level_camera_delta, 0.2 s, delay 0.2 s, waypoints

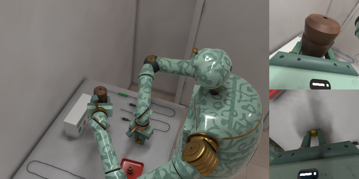R 97 1184 868, 0 100 0, -87 0 50, 23. L -102 984 955, -6 27 96, 100 1 6, 62. Base. Camera 1199, 4 69 72, 100 -6 0

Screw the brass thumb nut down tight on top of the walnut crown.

R500500500499500501477 L502574501500501499490 B500500500
